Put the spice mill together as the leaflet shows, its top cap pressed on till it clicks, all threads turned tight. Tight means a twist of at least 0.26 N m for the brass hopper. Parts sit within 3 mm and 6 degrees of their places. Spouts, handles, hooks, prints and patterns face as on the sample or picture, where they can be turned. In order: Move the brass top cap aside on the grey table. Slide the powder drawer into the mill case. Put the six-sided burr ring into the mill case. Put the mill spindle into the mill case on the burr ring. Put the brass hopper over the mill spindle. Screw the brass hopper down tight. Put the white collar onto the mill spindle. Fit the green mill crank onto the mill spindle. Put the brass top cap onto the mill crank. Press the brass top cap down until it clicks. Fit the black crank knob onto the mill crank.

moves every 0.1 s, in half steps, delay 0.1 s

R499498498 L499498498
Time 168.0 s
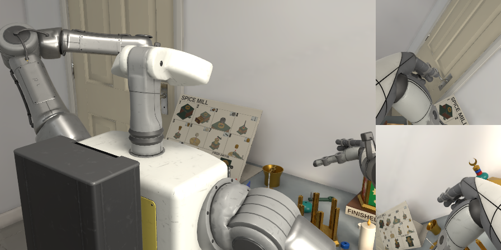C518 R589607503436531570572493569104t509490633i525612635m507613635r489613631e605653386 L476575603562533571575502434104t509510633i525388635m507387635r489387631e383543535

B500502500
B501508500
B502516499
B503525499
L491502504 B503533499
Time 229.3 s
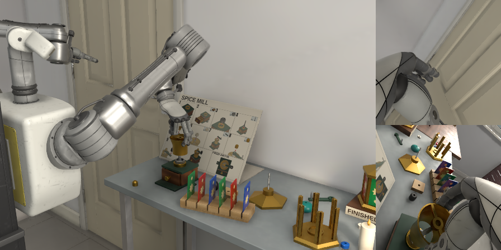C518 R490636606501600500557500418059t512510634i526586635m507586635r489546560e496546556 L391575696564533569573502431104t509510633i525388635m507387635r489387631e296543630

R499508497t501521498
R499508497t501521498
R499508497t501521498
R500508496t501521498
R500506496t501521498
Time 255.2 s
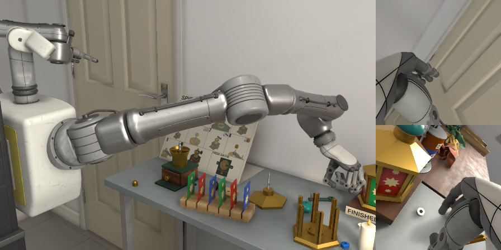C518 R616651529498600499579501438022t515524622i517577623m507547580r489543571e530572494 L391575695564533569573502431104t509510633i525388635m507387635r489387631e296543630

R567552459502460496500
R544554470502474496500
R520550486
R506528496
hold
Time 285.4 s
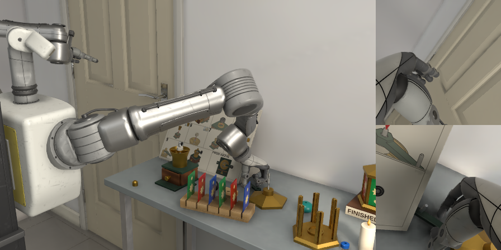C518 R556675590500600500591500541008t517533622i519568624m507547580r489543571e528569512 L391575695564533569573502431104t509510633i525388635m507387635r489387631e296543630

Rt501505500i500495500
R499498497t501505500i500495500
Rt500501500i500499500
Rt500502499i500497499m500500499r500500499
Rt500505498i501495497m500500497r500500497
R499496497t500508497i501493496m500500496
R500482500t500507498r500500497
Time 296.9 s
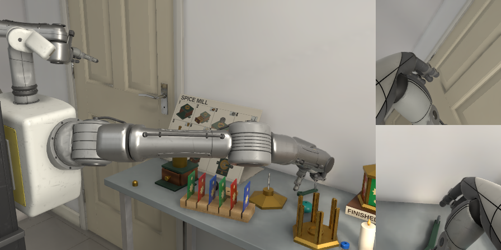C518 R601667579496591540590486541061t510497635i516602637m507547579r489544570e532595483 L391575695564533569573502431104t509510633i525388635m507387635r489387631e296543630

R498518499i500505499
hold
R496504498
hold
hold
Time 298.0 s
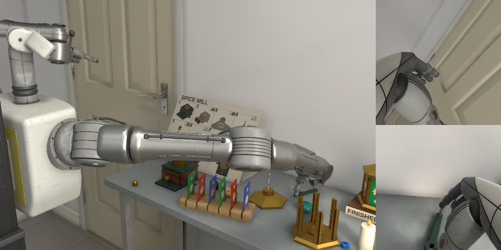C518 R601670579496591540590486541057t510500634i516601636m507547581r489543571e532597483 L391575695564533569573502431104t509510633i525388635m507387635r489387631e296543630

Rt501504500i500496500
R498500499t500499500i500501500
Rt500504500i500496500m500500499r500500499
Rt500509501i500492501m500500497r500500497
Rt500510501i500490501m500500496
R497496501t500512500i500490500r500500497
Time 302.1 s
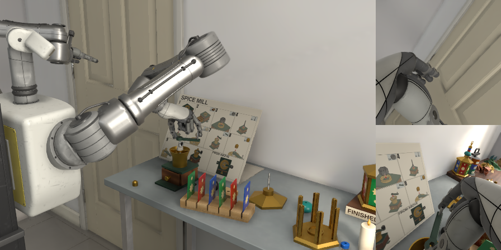C518 R497630605523592531594486470053t511504634i517596636m507549568r489547560e510549541 L391575696564533569573502431104t509510633i525388635m507387635r489387631e296543630

hold
hold
R501500498
R502500496
hold
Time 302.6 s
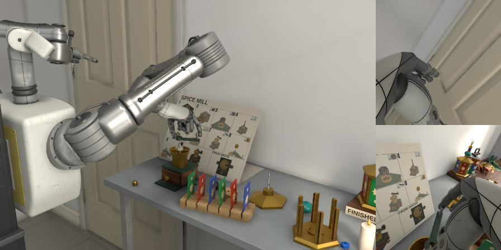C518 R497630606523592531595487470053t511504634i517596636m507549568r489547560e510549541 L391575696564533569573502431104t509510633i525388635m507387635r489387631e296543630

hold
hold
R502502496
R502506496
R502508496
R502508496
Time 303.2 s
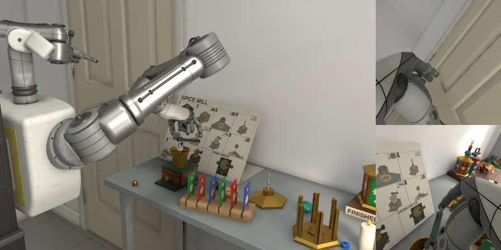C518 R497631605523592531595486470053t511504634i517596636m507549568r489547560e510550541 L391575696564533569573502431104t509510633i525388635m507387635r489387631e296543630

R500510496
R499510497500500500500
R499508497
R501508498
R501508498
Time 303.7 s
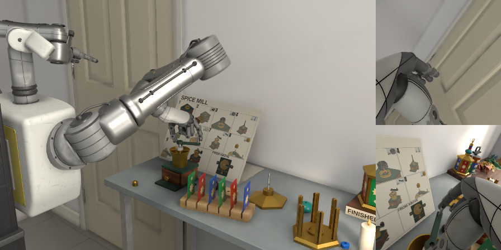C518 R497634605523592531594486470053t511504634i517596636m507549568r489547560e510552542 L391575696564533569573502431104t509510633i525388635m507387635r489387631e296543630

R499508497
R500510496
R500510496
R499506497
hold
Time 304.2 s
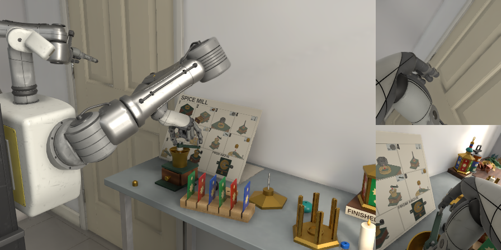C518 R497637605523592531595486470053t511504634i517596636m507549568r489547560e510553543 L391575696564533569573502431104t509510633i525388635m507387635r489387631e296543630

hold
hold
hold
hold
R499500493500516500500
R496500489500534500500e477496533
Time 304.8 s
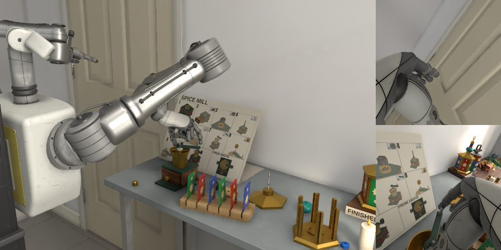C518 R497637605523592531595487470053t511504634i517596636m507549568r489547560e510553543 L391575696564533569573502431104t509510633i525388635m507387635r489387631e296543630

R494498490498540499500e462482541
R494500490498540499500e457476539
R494500490500540500500e461482534
R494498490500540500500e465486532
R494500490500538500500e467492531
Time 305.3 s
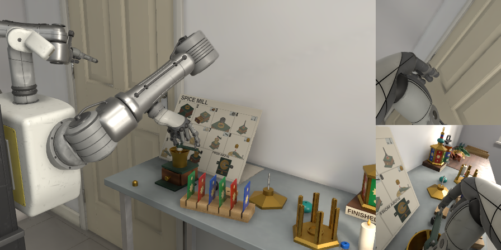C518 R496637603533592520576487437053t511504634i517596636m507549568r489547560e500548554 L391575696564533569573502432104t509510633i525388635m507387635r489387631e296543630

R495498493500534500500e467488526
R500498496500508500500e479486512
R503498499500484500500
R504500497498482499500
hold
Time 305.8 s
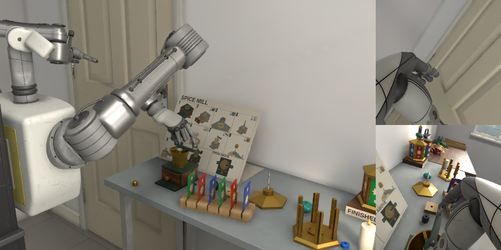C518 R495637602535592517569487429053t511504634i517596636m507549568r489547560e496545555 L391575696564533569573502431104t509510633i525388635m507387635r489387631e296543630

R501498498500498500500
hold
Rt501508500i499493500
Rt501503500i500498500
Rt500499500i501500500
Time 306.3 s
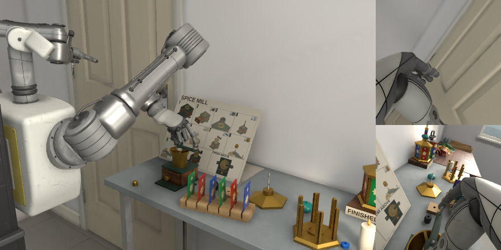C518 R496637602534592517571486431053t511503634i516597635m507549568r489547560e496545555 L391575696564533569573502431104t509510633i525388635m507387635r489387631e296543630

Ri501500500
Rt500499500i500501500
hold
R500496496t500497500i500503500
R500474496t499497500i500503500
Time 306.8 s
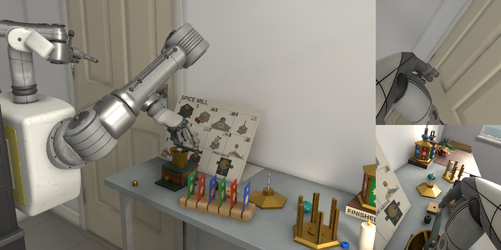C518 R496637602534592517571486431056t511501634i517598635m507549568r489547560e496545555 L391575696564533569573502431104t509510633i525388635m507387635r489387631e296543630

R495454496500498500500
R470466488501490503500i500503500m500499505r500498504
R443494479502480505500m500498508r500499505
R424522474501474507500m500499509r500499506
R417544470501472507500i499500500m500500506r500499506
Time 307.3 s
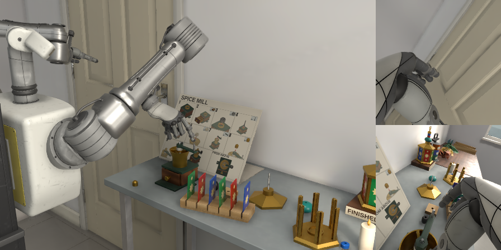C518 R487631599530593521578489438060t510498634i517603635m507547574r489545564e494540553 L391575695564533569573502431104t509510633i525388635m507387635r489387631e296543630

R413554469500470509500m500500504r500499505e475516537
R413556469500468509500m500500503r500499504e468518542
R413554469502468510500r500499502
R413554469502470510500
R416556472502470510500
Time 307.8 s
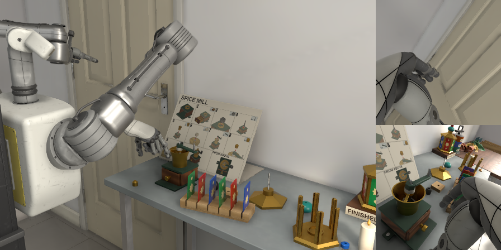C518 R463646592516594529593495463060t510498634i516603635m507547580r489544571e484546565 L391575696564533569573502432104t509510633i525388635m507387635r489387631e296543630

R424560478501470507500
R450558493500480504500
R478550509
R496530509
hold
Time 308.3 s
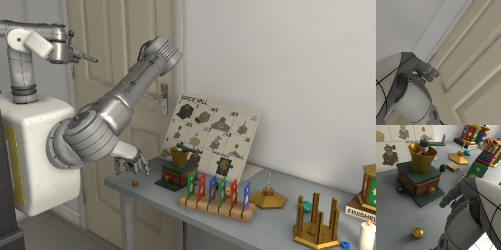C518 R448660591507595532598499480060t510498634i516603635m507547580r489543571e476556576 L391575696564533569573502432104t509510633i525388635m507387635r489387631e296543630

hold
hold
hold
hold
R502512505t500503500i500496500
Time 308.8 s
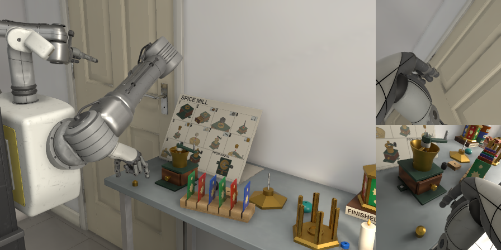C518 R448662591507595532598499480060t510498634i516603635m507547580r489543571e476557577 L391575695564533569573502431104t509510633i525388635m507387635r489387631e296543630

R502524510t501507500i500493500
R503528512t501510500i500490500
R503526512502500501500t501510500i500490500
R503526512t501511500i500490500
R504524511t502511500i500490500
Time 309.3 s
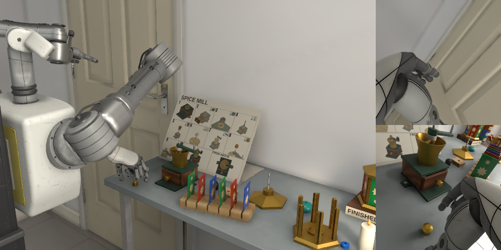C518 R449668595507594532598500480043t512509634i516591635m507547580r489543571e476563579 L391575696564533569573502431104t509510633i525388635m507387635r489387631e296543630

R502518505t501510500i500489500
R500512504t501509500i500494500
R501506503t501507500i500495500
Rt499497500
Rt500502499i501492499m500500498r500500499
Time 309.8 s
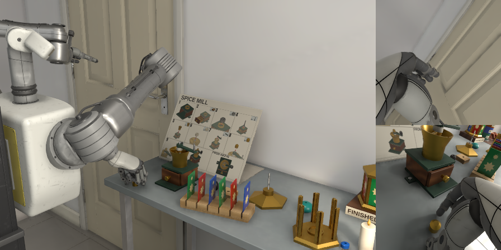C518 R449672597507594532598500480025t514522634i516579635m507547580r489543571e476565580 L391575695564533569573502431104t509510633i525388635m507387635r489387631e296543630

Rt500507499i501487498m500500496r500500497
Rt500508499i501489498r500500497
Rt500509499i501491498m500500497r500500497
Rt500512498i501489498m500500497r500500497
R500496496t500512497i501489497m500500497r500500497
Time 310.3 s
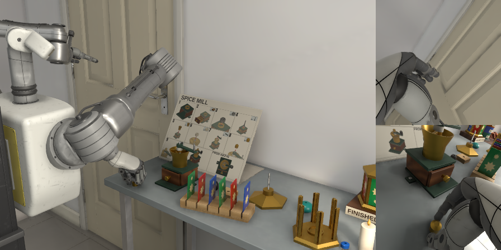C518 R449672597507594532598500480010t515530633i518565633m507547575r489543567e476566580 L391575696564533569573502431104t509510633i525388635m507387635r489387631e296543630

Rt500509498i501492498m500500497r500500497
Rt500510498i501491498m500500497r500501497
Rt500509498m500500497r500501497
Rt500511498i501490497m500500497
Rt500512497i502489496m500501497r500501498
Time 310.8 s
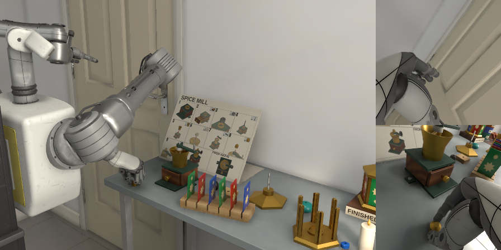C518 R449672597507594532598500480007t516531633i517563634m507547570r489544562e476565580 L391575696564533569573502431104t509510633i525388635m507387635r489387631e296543630

Rt500512497i502488496
Rt500512497m500501499r500501499
Rt500512497r500502499
Rt500512497
R501494498t500513497
R501476498t500513497e504476491
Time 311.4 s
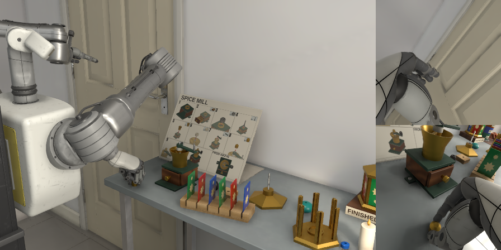C518 R449672597507594532598500480008t515531633i517563634m507548568r489547560e476565580 L391575696564533569573502431104t509510633i525388635m507387635r489387631e296543630

R503452499t500512497e505452480
R511426501500496500500t500512497
R521406502500490500500t500512497
R528400502500488500500t500514496i502487495
R531398504500488500500t500515496i502486495
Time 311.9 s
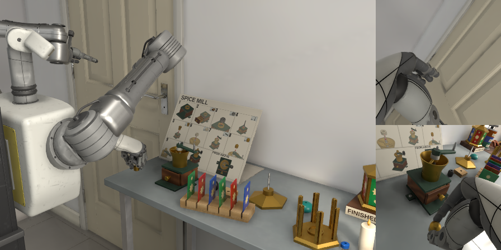C518 R453651597505594532599500486008t515532634i517563634m507548568r489547560e482547568 L391575695564533569573502431104t509510633i525388635m507387635r489387631e296543630

R532398507500488500500t500516496i502485495
R536400509500488500500t500516496
R547412509500486500500t500515496e543450407
R565428512500486500500t500515495i503485494e550466407
R583456516500486500500t500515495
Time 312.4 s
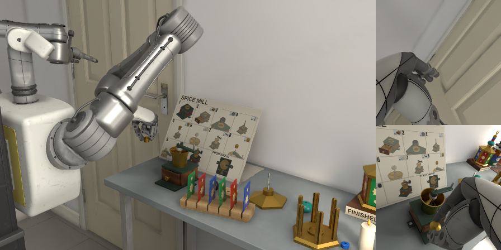C518 R465627600500595532600500498007t516532634i517563635m507548568r489547560e494532543 L391575695564533569573502431104t509510633i525388635m507387635r489387631e296543630

R599482521501486498500t500515495
R602500523503486499500t500516496
R592510521502488501500t500516496i502486495
R563526513t500516496
R531538504501496498500t500516496e514524507
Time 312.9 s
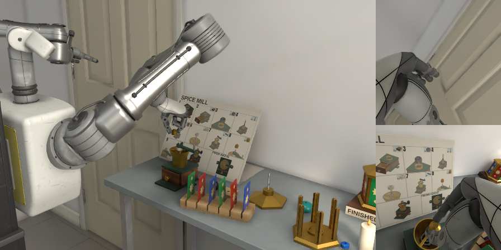C518 R489627606496595532600501509007t515532634i518563635m507548568r489547560e509538527 L391575695564533569573502431104t509510633i525388635m507387635r489387631e296543630

R511530501t500515495e503512512
Rt500515495
Rt500515495
Rt500515496
R500500496t500515496
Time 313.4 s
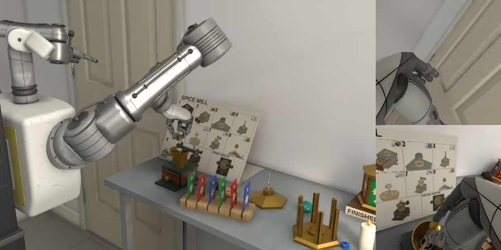C518 R490631607497595532599500510007t516532634i518563635m507548568r489547560e509539529 L391575696564533569573502431104t509510633i525388635m507387635r489387631e296543630

R500504496t500515496
R500506496499500502500t501515495i502485494
R500508496t501515495
R502508496t501515495
R500508496t500515496
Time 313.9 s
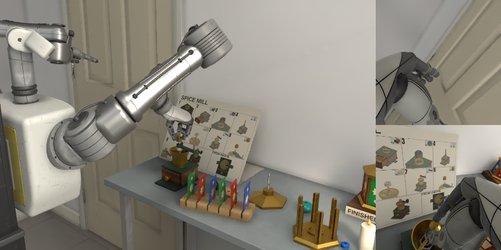C518 R490633606496595531599501510007t516532633i518562635m507548568r489547560e510540529 L391575696564533569573502431104t509510633i525388635m507387635r489387631e296543630

R499508497t500515496
R499508497t501515496
R499508497t501515496
Rt501516496
Rt501516496
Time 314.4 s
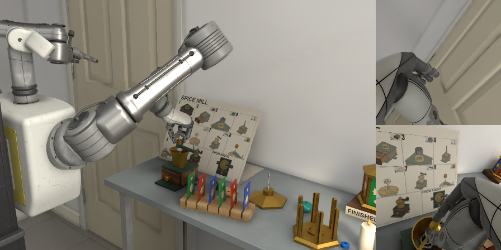C518 R490636606496595532599501510007t515531634i519562634m507548568r489547560e510541530 L391575696564533569573502431104t509510633i525388635m507387635r489387631e296543630

Rt501515496
Rt501515496
Rt501512497i501489496
Rt500504499i500496499
Rt500499500i500501500
hold
Rt500499500
Rt500499500i500501500
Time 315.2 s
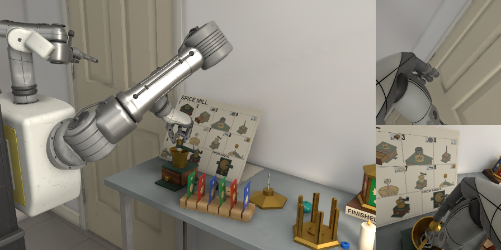C518 R490635606496595531599501510010t515530634i518565635m507548568r489547560e510541530 L391575696564533569573502431104t509510633i525388635m507387635r489387631e296543630

R501496498t500499500
R499482497t500499500
R499470497
R500476496t500501500i500501500m500500501r500499501
R500490496i499504500m500499506r500498505
Rm499498508r500497507
